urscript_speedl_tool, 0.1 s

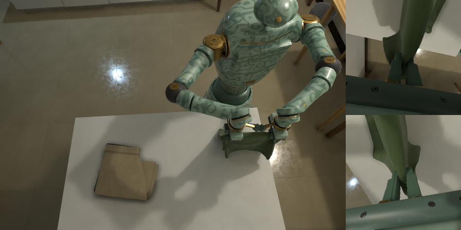R 228 1025 398, 0 100 -1, 3 -1 -100, 13. L 410 1024 400, 1 100 -1, -3 1 100, 9. Base. Camera 1246, -4 89 45, 100 4 0

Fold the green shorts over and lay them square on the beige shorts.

speedl(in_tool([-0.008, -0.008, -0.145, -0.09, 0.06, 0.00]), a=5) # right
rq_move(240) # right
speedl(in_tool([0.007, 0.009, -0.143, 0.13, 0.04, 0.00]), a=5) # left
rq_move(243) # left
set_base([0.000, 0.000, 0.00])
